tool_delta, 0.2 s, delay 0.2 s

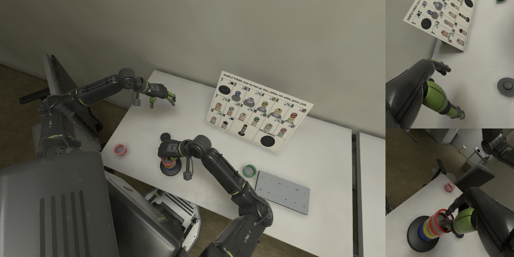R -115 734 212, -18 98 3, -97 -18 18, 0, tips 15 36 124, 16 58 126, 7 45 64, -10 43 57, -22 41 52. L -152 721 481, 0 100 1, -98 0 -21, 93, tips 15 8 124, 24 -101 125, 6 -101 125, -9 -40 66, -21 -39 59. Base. Camera 877, 0 90 44, 100 0 0

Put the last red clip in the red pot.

R504462454502495525511t500492500i499508500m500498508r500498507l500499506 L500500500500500500501t500500500i500500500m500499500r500500500l500500500 B500500500
